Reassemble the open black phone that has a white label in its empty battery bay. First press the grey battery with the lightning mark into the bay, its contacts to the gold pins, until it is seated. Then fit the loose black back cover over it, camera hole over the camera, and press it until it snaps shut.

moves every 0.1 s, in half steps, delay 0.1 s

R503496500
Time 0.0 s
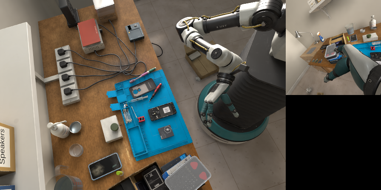C566 R560684300526544414405496470096t515488623i521606624m504606625r487607622l472604602e540690417

R503490500
R504478501e502480504
R506462500499500502500e508470506
R504446501e509462505
R504446501e506460502
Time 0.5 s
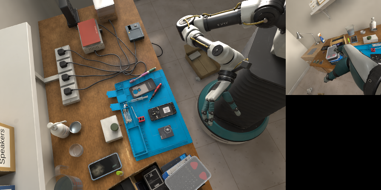C566 R560680300525543414405496470096t515488623i521606624m504606625r487607622l472604602e541687417

R501450498e506462502
R501458498e509466505
R504460498e509466505
R503458497e507464504
R501460498e507464504
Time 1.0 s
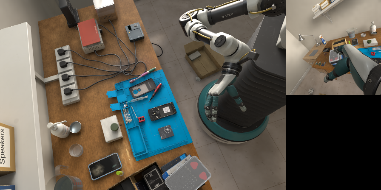C566 R561666301525543414405496470096t515488623i521606624m504606625r487607622l472604602e544679417

R503468500e509466508
R504480498e512474510
R503492497501500498500
hold
R501500498
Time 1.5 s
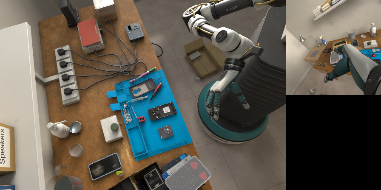C566 R560661301526544414405497470096t515488623i521606624m504606625r487607622l472604602e547673417

hold
hold
Rm500499500
Ri498500500m500488501r500494501l500499500
Ri496500500m500457488r500467498l502482507
Ri495500500m502442464r502438474l505451500
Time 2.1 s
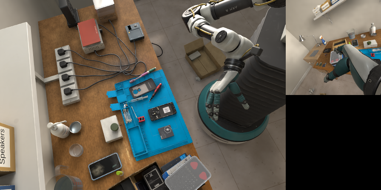C566 R560661301526544414405497470096t515488623i521606624m504603626r487605622l472604602e547673417

Rm502456455r502445453l507438474
Ri498500500m502481466r503470452l505457455
Rl503484459
Rm500498493l500499480
Rm500499495
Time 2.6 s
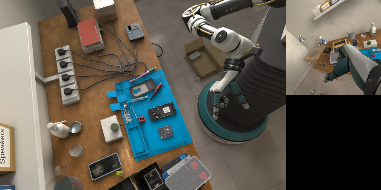C566 R560661301526544414405497470071t515488623i516605624m506544579r490540572l478538567e547673417

R501496493489500491500t500510501i500490501r500501496l500501498
R495496481467498475500t500512501i500489501
R494496476451494459500t500514501i500487501
R494498482446488449500t500510501i500490501m500500499r500500498l501500499
R496496489447482448500t500504500i500496500m500501500r501500500l501500500
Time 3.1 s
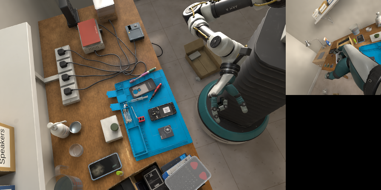C566 R559659297533519408406507468053t515500624i516594625m506543574r490541566l478539560e548674422

R495496496447478445500t500511500i500489500m500500499r500500499l501500499
R493494502450478445500t500500499i500501500m500500501r500500501l500500501
R491492508453478450500t500498500l500500501
R487488513455478454500l500500501
R480484517450476453500
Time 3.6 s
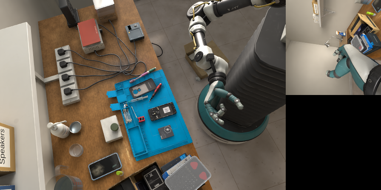C566 R558656297543462418421528445041t515508624i515586626m506543574r490540566l479539560e555679427

R476478522448476453500r500500499l500500499
R474476525445476454500
R471476528442474454500
R474476531439474457500
R478476529438472461500
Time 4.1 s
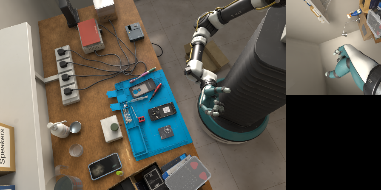C566 R549649306527411464453521414047t515504625i515589626m506543575r490540566l478539559e565690420

R481476529436470464500
R487478525438470469500
R490480521435468472500
R493480518434466473500
R496480515433462478500
